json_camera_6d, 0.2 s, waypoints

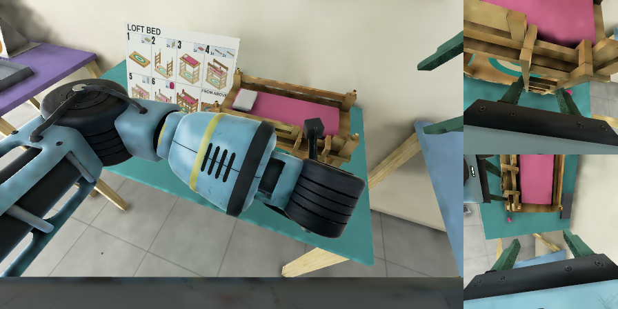R 284 -83 262, 3 15 99, 6 -99 15, 87. L 153 35 420, 24 -6 97, 94 27 -21, 61. Base. Head 0 53. Camera 504, 0 -60 -80
{"right": {"position": [0.284, -0.083, 0.262], "rotation": [-0.998, -0.056, 0.035, 0.060, -0.987, 0.149], "gripper": 0.087}, "left": {"position": [0.153, 0.035, 0.420], "rotation": [0.249, -0.961, -0.120, 0.939, 0.270, -0.213], "gripper": 0.061}, "base": [0.000, 0.000, 0.000], "head": [0.001, 0.924]}

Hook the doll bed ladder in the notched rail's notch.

{"right": {"position": [0.284, -0.084, 0.262], "rotation": [-0.998, -0.056, 0.035, 0.060, -0.987, 0.149], "gripper": 0.087}, "left": {"position": [0.153, 0.035, 0.421], "rotation": [0.247, -0.961, -0.121, 0.939, 0.268, -0.214], "gripper": 0.084}, "base": [0.001, 0.000, 0.000], "head": [0.003, 0.924]}
